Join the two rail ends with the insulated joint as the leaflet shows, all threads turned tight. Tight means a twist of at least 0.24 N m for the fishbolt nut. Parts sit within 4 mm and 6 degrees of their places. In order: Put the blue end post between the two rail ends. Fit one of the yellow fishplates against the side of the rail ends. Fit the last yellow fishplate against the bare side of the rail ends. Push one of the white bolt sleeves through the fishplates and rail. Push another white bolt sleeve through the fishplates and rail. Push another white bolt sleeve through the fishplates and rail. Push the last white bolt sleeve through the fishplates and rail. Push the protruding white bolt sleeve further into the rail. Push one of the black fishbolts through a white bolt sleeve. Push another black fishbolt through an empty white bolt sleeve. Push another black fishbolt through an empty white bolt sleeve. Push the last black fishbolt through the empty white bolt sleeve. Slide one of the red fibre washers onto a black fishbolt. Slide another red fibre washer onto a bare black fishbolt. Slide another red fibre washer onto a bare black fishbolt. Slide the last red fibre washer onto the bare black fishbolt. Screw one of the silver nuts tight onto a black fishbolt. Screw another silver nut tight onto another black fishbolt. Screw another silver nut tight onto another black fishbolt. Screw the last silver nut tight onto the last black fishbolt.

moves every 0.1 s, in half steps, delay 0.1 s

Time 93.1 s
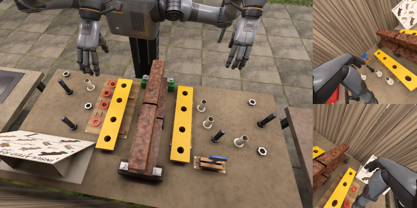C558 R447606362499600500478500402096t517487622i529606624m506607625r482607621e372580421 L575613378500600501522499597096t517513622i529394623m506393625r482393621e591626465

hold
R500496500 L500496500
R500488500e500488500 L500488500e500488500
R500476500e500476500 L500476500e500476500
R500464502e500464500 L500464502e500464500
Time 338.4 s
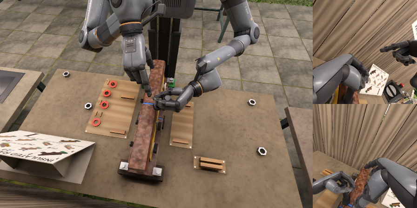C558 R493599335528596493484498401071t516487622i529605624m506544575r487540567e427614403 L499623333402512514514499599000t518456619i524445624m506453621r486456555e606620420

Lt498504502i500499501m500494503r500500501
Lt498505502i500499501r500501502
Lr500501502
Lt500495498i500503499m500502499r500501503
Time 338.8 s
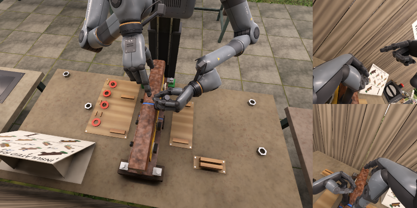C558 R493599335528596493484498401071t516487622i529605624m506544575r487540567e427614403 L499623333402512515515499599000t517460621i524444625m506447624r486457556e606620420

Lt502482492i499510495m500508495r500501503
Lt504474488i499514494m500512493r500500501
Lt503478490i499511495
Lt502487495i500506498m500504498r500499498
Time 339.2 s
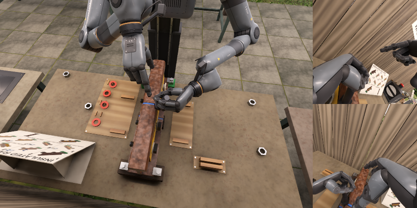C558 R493599335528596493484498401071t516487622i529605624m506544575r487540567e427614403 L499623333402512515515499599000t517455620i524447623m506451621r486457557e606620420

Lt501491496i500505498m500502499
Li500504498r500501499
Lt500494497i500503499m500501500
Lt500495497i500502499
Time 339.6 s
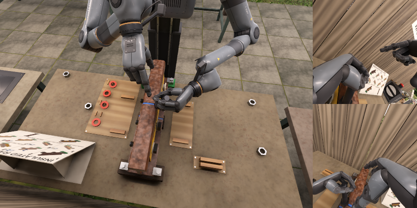C558 R493599335528596493484498401071t516487622i529605624m506544575r487540567e427614403 L499623333402512515515499599000t517456620i524446623m506450622r486456556e606620420

hold
Lt500497498i500502499m500501499
Lt500498499i500501500m500500499
Lm500499500
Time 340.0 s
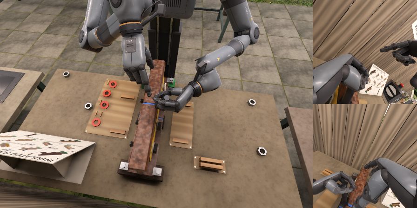C558 R493599335528596493484498401071t516487622i529605624m506544575r487540567e427614403 L499623333402512515515499599000t517457619i524446623m506450622r486457556e606620420

Lt500499499i500500501
Lt499499500i500501500
Lt499499500i500500499
Lt499500500i500500499
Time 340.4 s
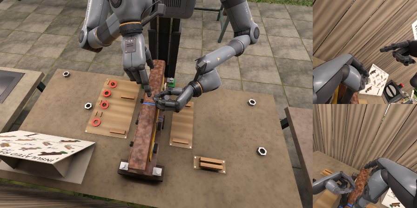C558 R493599335528596493484498401071t516487622i529605624m506544575r487540567e427614403 L499623333402512515515499599000t517458620i524446624m506449622r486457556e606620420

Lt499499500
Rt501503501i500498501 Li500501500
R495506503502502500500t500513502i499489501 Li500501500
R488512507501504502500t500517500i498484500 Lt499498500
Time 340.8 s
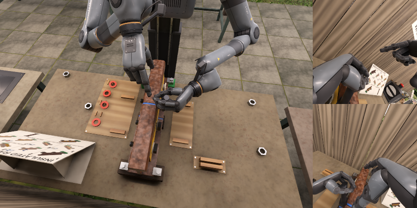C558 R493599335528596493484498401069t517488622i529604624m506544575r487540567e427614403 L499623333402512515515499599000t517459620i524445624m506449622r486457556e606620420

R490510506t500516496 Li500501500
Rt500512491i499490492
Rt500505493
Rt500503495i500496493 Lt499503501i500499500m500498501
